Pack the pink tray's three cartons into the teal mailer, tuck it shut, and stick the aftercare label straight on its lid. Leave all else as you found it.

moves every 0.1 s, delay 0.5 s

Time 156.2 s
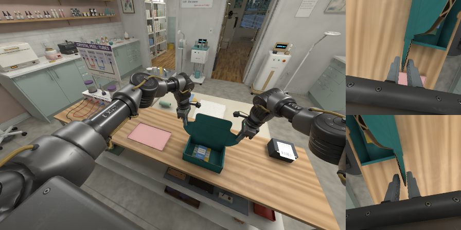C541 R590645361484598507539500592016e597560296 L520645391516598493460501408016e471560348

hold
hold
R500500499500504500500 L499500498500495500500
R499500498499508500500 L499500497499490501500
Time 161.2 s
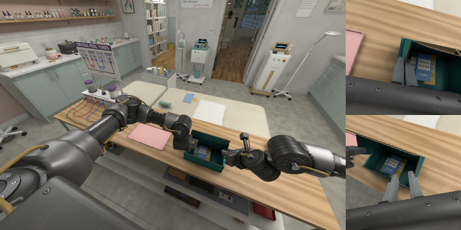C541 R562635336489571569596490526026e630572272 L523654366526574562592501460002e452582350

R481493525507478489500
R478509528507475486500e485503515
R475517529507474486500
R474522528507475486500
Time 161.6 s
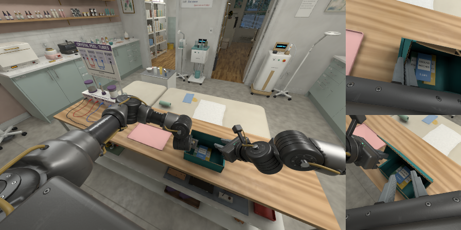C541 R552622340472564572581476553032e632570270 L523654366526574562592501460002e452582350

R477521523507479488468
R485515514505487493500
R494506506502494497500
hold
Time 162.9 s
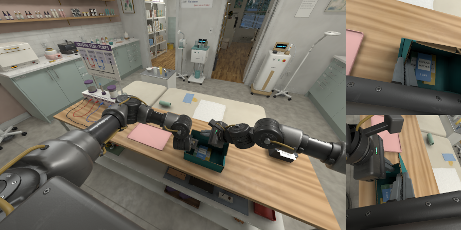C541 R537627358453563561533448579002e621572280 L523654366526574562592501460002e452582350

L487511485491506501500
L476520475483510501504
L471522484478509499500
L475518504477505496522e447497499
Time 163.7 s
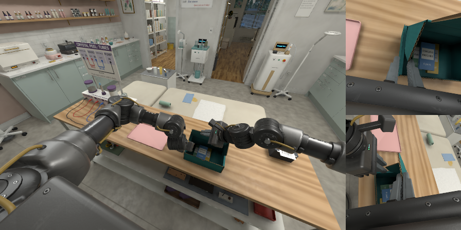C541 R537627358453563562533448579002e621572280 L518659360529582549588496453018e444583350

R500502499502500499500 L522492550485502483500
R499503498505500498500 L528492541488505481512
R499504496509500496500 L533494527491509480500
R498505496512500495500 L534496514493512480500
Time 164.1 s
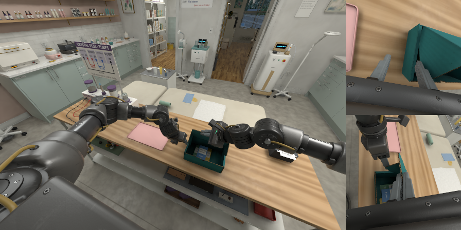C541 R537627358454563562533447578002e621572280 L513663372537590524588474459057e429582349

R497506495516499493500 L536498501496515481500
R497507495519499492500e503527489 L537499492498516483500
R498507495520500492500e502530488 L537501484500516485500
R498507495520500492500 L536502480501516487500
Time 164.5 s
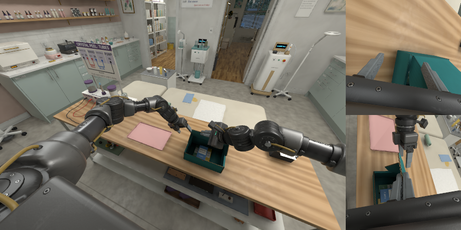C541 R537627357455561565532443576002e622573280 L521660390557582505577448464083e434583349

R499506496518500493500 L535504477502515489500
R499505497515500494500 L533505478503513492500
L522504485502508496500
R500500500505501498500
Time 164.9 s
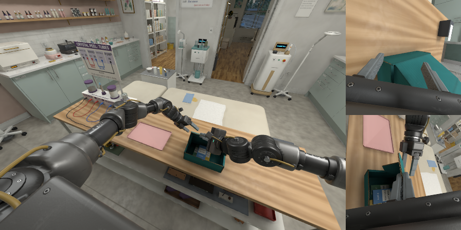C541 R536629355459550576526426563002e623580277 L535660390574566488555430454083e449587348

hold
L499500500
hold
R500500500
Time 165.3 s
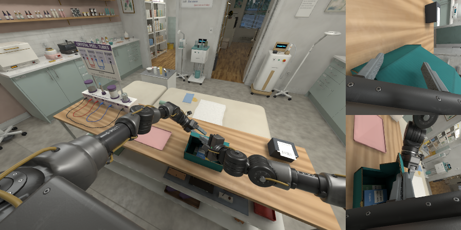C541 R535632353463537585519413546002e622591272 L547661382579556475535425443083e465591344

R500501500502500499500 L500500500500500500497
R499505499511499496500 L499500498
R499509498521499492500 L498501497499499500500
R499512497528500489500e479548486 L497501496
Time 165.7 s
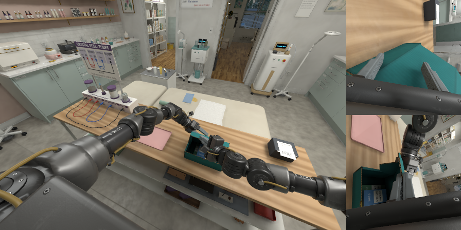C541 R535632354464536586518412544002e622593272 L549661382579556474534425443083e468591343

R500512497530501488500e473547487 L497501496498499500500
R501513499531502487500e470543489 L498500496e491500502
R502514501531502487500 L498500497499500500496
R503514502531502487500
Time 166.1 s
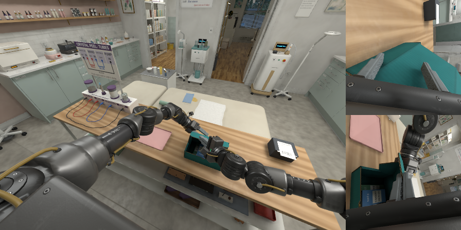C541 R535633353464531588515409538002e621595271 L548661381579556474534425443083e468592343

R502514503530503487500 L499499498
R502512503527503488500 L499499498
R502510502523503490510
R502507502514502494500
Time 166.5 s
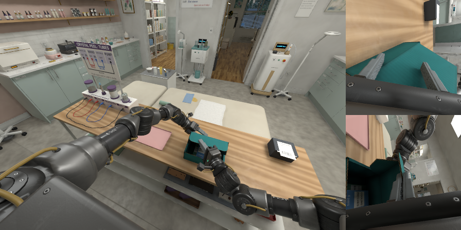C541 R534637352465500594500400500002e613612266 L548662380579556475535425444076e465592344

R502503501506502497500 L499500499
R501501500
R501502500499501500506 L500500499500500501497
R501507501493501503500 L500501499501500500500
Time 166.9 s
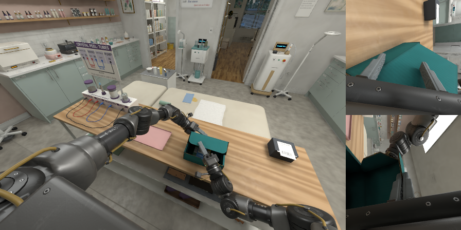C541 R535642353463470588485408463002e600624263 L547662380579555474534425444076e463592344

R501513503487500506506 L499501499502501500500
R501515503482500508500
R501514503479500509505
R501513501476500509500 L499501499500501500500
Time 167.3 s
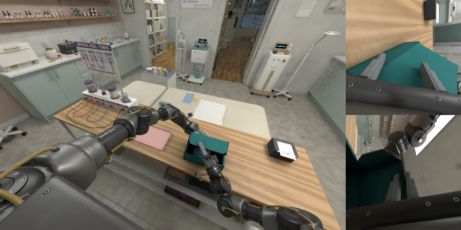C541 R535643354463464586481413455018e594628263 L547662380579555474535425444076e462592344

R500512499475500510504 L499501499501501499500
R499511497474500511500e524483502 L499502499502502499500
R499510497474500511500e522481504 L499502499502502499497
R499511496474500510500e521480505 L498502499503503499500
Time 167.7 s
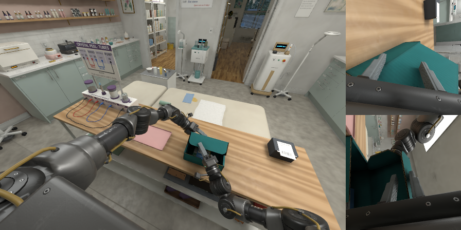C541 R535647355466476591488405470031e597628262 L547662379579556475534426442073e461592345

R498511495474500510500e520480504 L498503499504503499495
R497510494474500511503e519479506 L498503498505504499500
R497510493475500511500e517478506 L498503498506504499500
R497511492478500509500 L498504497507505498500
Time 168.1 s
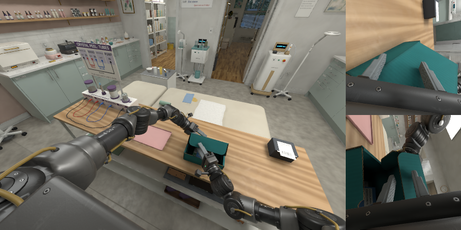C541 R535651354467501594501400502036e605623262 L547662379579555475532427440073e461592345

R497513492481500508500 L498505497508506498500
R496515492483500507500 L497507496508507498500
R497515492484500507500 L497507495509507498504
R497516493486500505500 L497507495510507497500
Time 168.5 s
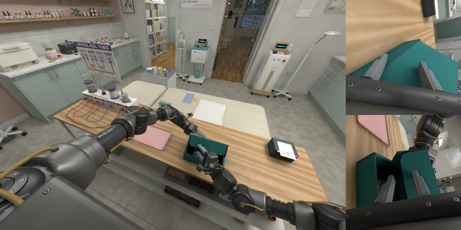C541 R534655351465527590515407534038e612616263 L546663379579555475529429435068e460592345

R497517494489500504500 L496508495510508497507
R498517496492500503500 L497508495510508498500
R498515497494500503500 L497508495509507499500
R499509499 L498507496507505499500
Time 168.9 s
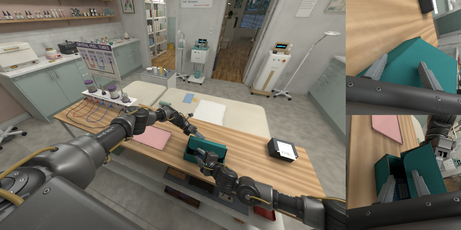C541 R533660348462544581523420555038e616611264 L546664379579555475522435427068e459593345

hold
hold
hold
hold
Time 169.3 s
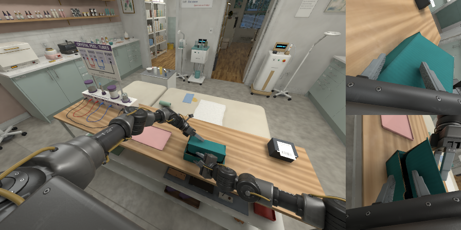C541 R532666345459553574527429565038e616611265 L545665377580555475512444418075e457594345

L498506497505504500503
R500498501 L497506496510507499506
R502496491e506498497 L495507495515511497500
R504493480 L492508494518513496510
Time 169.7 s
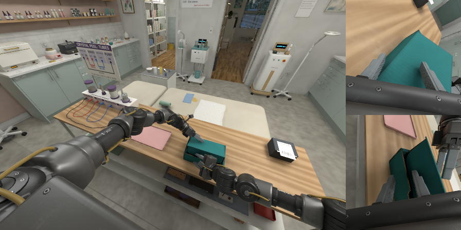C541 R531668344458554573528431567038e616611265 L545665377580554475509447416075e456594345

R513491473502501499500 L492507494521515495500
R523492471503502498497 L494503495522515494505
R538492473504504496500 L494501496522515494500
R550493475505505494500e530494463 L493501497520513494500
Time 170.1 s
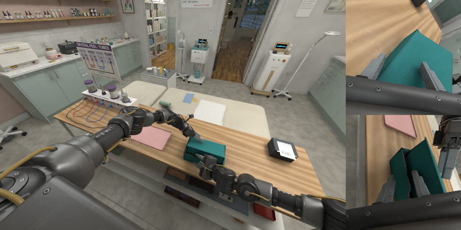C541 R531668344458554573528431567038e616611265 L545665377580555475504453412082e456593345

R557493478506506494500e531491460 L495501497516510495500
R559493479507506493496e530490457 L496503498511507497500
R560493481507506493500e527490456 L497503499506504498500
R561494483506506493500e524488458 L499499500503502499488
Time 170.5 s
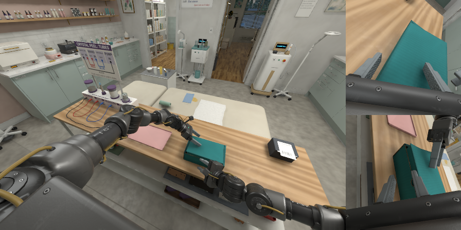C541 R538665334461553575528429565035e622611258 L542666375579555474484477404091e452592346

R562496487506506494500e522485462 L498487501502501500500
R562497492505506494500 L495473503503502501460
R562498499505505495500 L486466507505504503460
R563499504505505495500 L479470509507505505460
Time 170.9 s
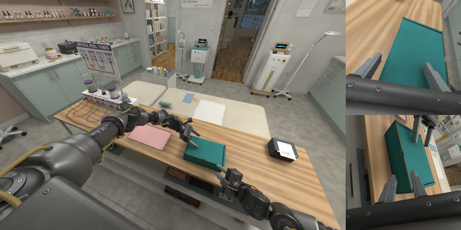C541 R559662325471550582526422557031e634608244 L540667374579556474472496404091e449591347

R562501508504504496500 L482482507505504504460
R562502511503504496500 L492492503502502502462
R563502514503503496500e507486495
R562503514503503496500e505489498 L501500501
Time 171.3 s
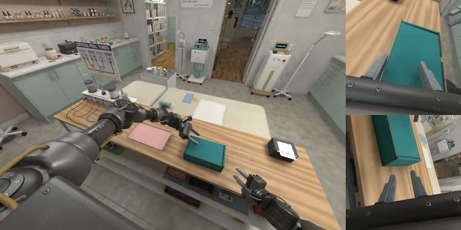C541 R582661321481546587523416550031e642602229 L539661374578557474470499405060e446587348

R561503513503504496500e503493500
R561503513504504496500e501497501
R561502513504504496500
R561502513503504496500
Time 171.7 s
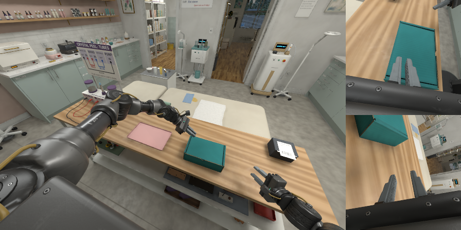C541 R606661325488542590521413544031e647597222 L533654376575561474466503406002e442578351

R562502514503504496500
R561503513503504496500
R559503513503503496500
R554502511503503496500
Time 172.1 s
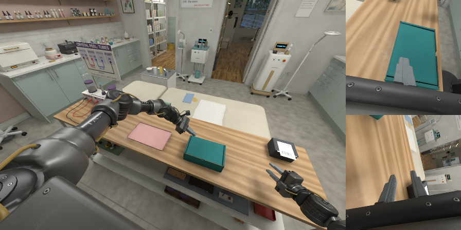C541 R629662330494538592518410539031e648594221 L533654376575561474465503406000e442578351

R535501507
R515501503501502499500
hold
hold
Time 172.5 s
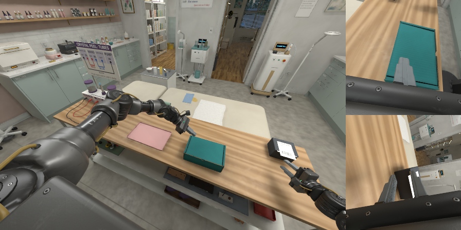C541 R652663335500534594515407534031e647595224 L533654376575561474465503406000e442578351

hold
hold
R504505509500500500496
R508509518500500500495
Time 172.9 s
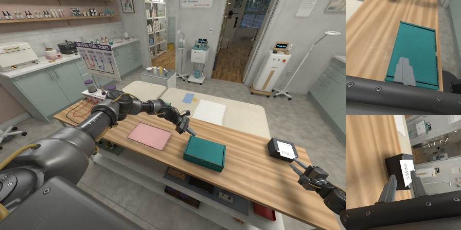C541 R664664338503532595514406531031e645598228 L533654376575561474465503406000e442578351

R510510524
R510508523
R509504522
R508502519
R505499512
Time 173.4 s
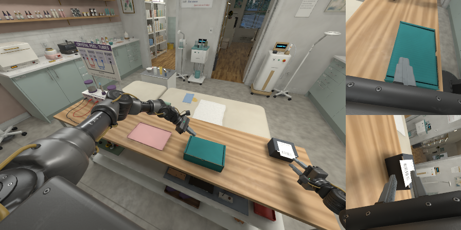C541 R665664339504532595514406531031e644599229 L533654376575561474465503406000e442578351

hold
hold
R501500499500500500474
hold
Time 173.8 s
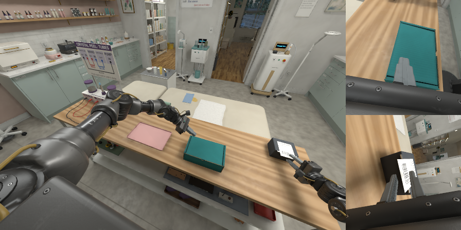C541 R668667347503532595514406531026e637605240 L533654376575561474465503406000e442578351

hold
hold
hold
hold
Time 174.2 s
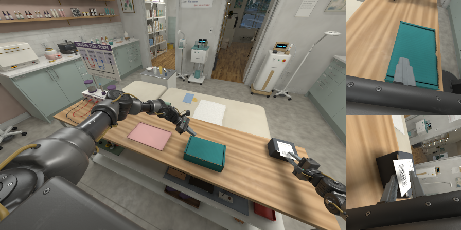C541 R669667351504532595514406531026e635606244 L533654376575561474465503406000e442578351

R500490502
R501477505
R501464508e521467493
R497462508
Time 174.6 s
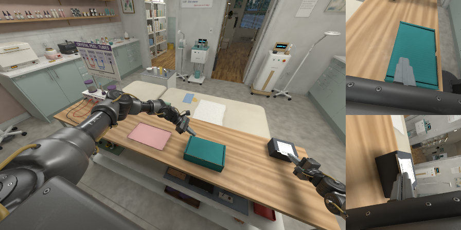C541 R670667351503531595513406531000e635606244 L534654376575561474465503406000e442578351

R482469506
R465478504
R450488503
R444495501
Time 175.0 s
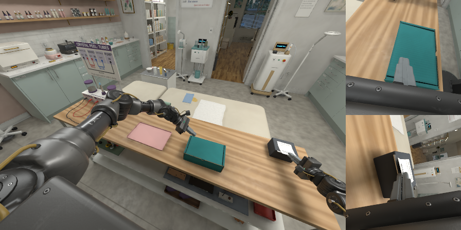C541 R670663351504532595514406531000e637603243 L533654376575561474465503406000e442578351

R440499501501499500500
R440500501e499503501
R440500501e497504505
R440501500
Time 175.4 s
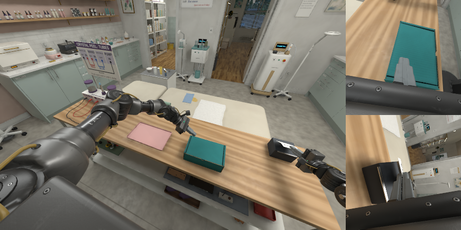C541 R664652354504532595514406531000e644592239 L533654376575561474465503406000e442578351

R440501500500499499500
R440501500501499499500
R439500501e487514515
R440500501e485515517
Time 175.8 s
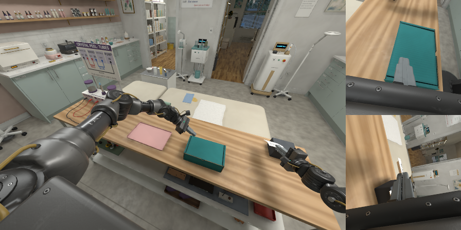C541 R642650354503532595513406531000e645592237 L534654376575561474465503406000e442578351

R439501501e483516519
R441502500e480520519
R440500500e477521521
R439500500501499500500e474522522
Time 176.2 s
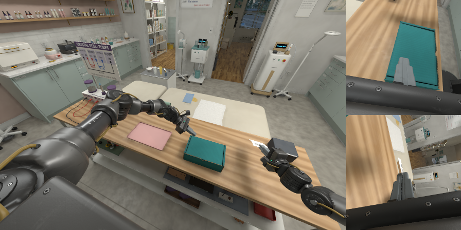C541 R620651354503531595512406531000e643595240 L533654376575561474465503406000e442578351

R439500500e470523523
R441501501e467523523
R440501500e463523523
R440501500501500500500e459524523
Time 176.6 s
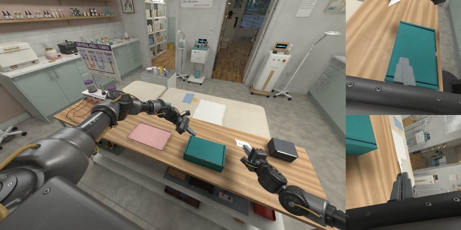C541 R597651354503531595512405530000e637601246 L534654376575561474465503406000e442578351

R440500500e456523523
R444500500e456521521
R462500500
R483500500
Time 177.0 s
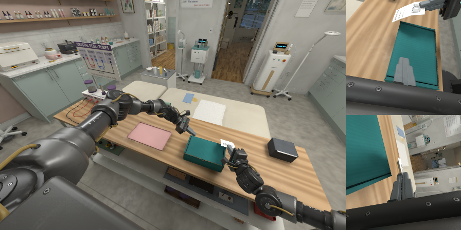C541 R574651354502530595512405530000e626610255 L533654376575561474465503406000e442578351

hold
hold
hold
R500500500
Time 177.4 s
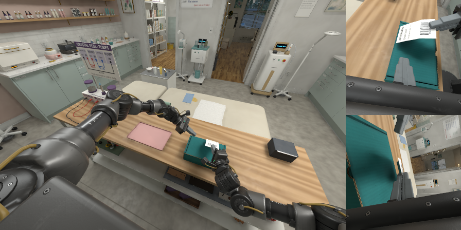C541 R552651354502529596512405529000e610618263 L534654376575561474465503406000e442578351

R499501500 L501501499
R499508498500499499500 L513504494
R499516495 L528508488501499500500
R499522494500499500500 L541511483501498500500e528509496
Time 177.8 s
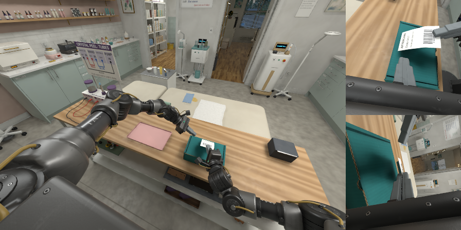C541 R548651354502529596512405529000e606620265 L533654376575561474465503406000e442578351

R499523494 L545512481500498500500
R498523494500499500500 L537513484500498500500
R498522494500499500500 L525513489
R498515495 L513513495
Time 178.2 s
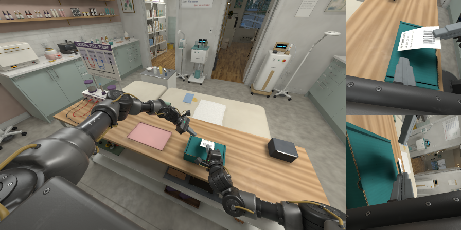C541 R548652353502529596512405529000e606620264 L535655376575561474466503406000e443578351

R499506498 L506513497
L502513499
L501513499
L500509500
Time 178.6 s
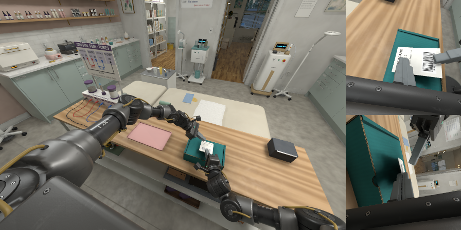C541 R547661351501529596511405529000e603624262 L550660370575561476467503406000e454583349

hold
L499504500
hold
hold
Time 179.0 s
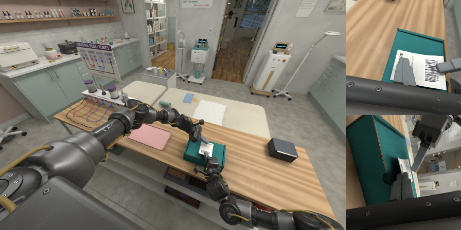C541 R547665350500529596511405529000e603626260 L554665368575561477468503405000e458587347

R500500500500500500510
R500500500500500500509
hold
hold
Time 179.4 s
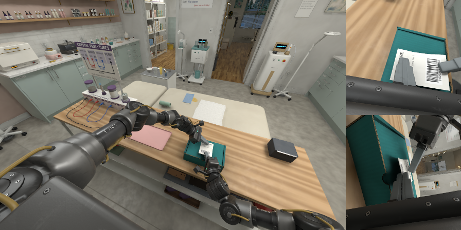C541 R547665350500529596511405529000e603626260 L554666369576561477468504405000e459589347

R500499496
R500497488
R501494481e506501495
R502492479
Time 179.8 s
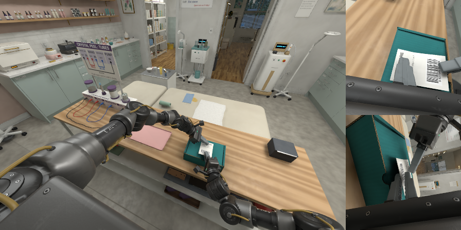C541 R547665350500529596511405529008e603626260 L554666368576561477468504405000e459589347

R507487478500500500515 L498500498
R516480475 L496492496
R525473473500500500531 L493488489
R530468470e531496470 L491489479
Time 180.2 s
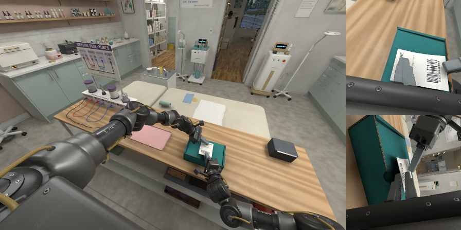C541 R547664347500529596511405529008e604626259 L554666368576561477468504405000e459589347

R532465469501500500531e531499461 L490501475
R532464468e529501453 L493512481
R532465470501500500517 L497515491
R530468473 L499511498
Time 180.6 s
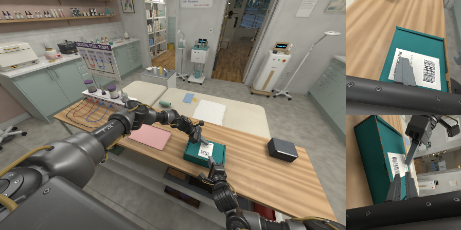C541 R550658338500530595511405530018e608625256 L553664367575561477468503405000e458588347

R524475480e520492473
R512486489e509498483
L498499498
L497490495e494489504
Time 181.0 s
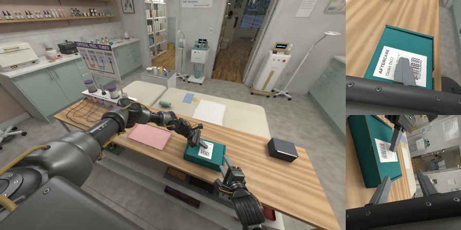C541 R562645327500530596511405529063e620624243 L550665360575562477468503405000e451586349

L495486488e488486505
R500500500 L491489479e482491504
L490502475e485501501
L493513482e493508498
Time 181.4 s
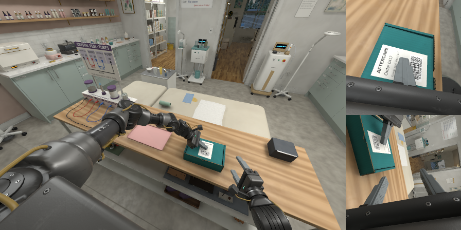C541 R570637320500529596511405529070e628621233 L550666360576561477468504405000e450588348

L497516492
L499512498
hold
hold
